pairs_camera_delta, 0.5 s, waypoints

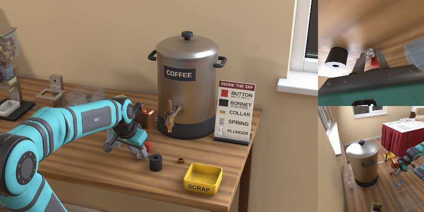R -66 155 1698, 28 62 73, -82 -25 52, 33. Base. Camera 1731, -2 -89 -46

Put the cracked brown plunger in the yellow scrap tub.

position x=+1 y=-24 z=-12 rotation rx=+0.0 ry=-0.1 rz=+0.0
